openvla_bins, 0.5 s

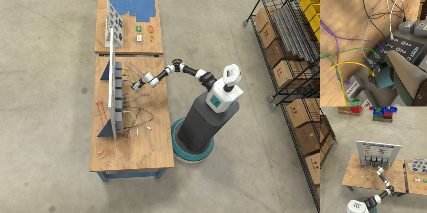R -248 -190 2086, -67 -22 71, -25 97 7, 4, tips 15 32 124, 16 57 125, 7 45 63, -10 43 56, -22 42 51. Base. Camera 1968, 12 -45 -88

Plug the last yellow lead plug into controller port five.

100 154 129 130 105 80 0 129 129 128 128 128 129 128 128 128 128 128 128 128 128 128 128 128 128
